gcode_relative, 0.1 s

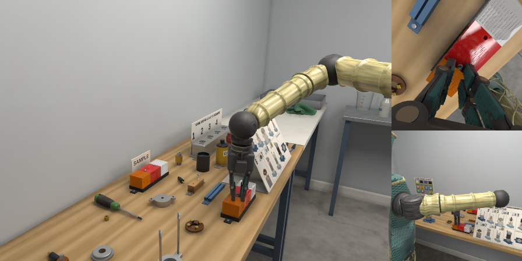R 580 -215 937, 0 0 -100, -91 -41 0, 17. Camera 284 647 1435, 45 -84 -31, -88 -48 3

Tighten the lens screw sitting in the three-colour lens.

G91 G1 X-2.2 Y-2.2 Z-0.2 A0.0 B0.0 C11.0 S17.1
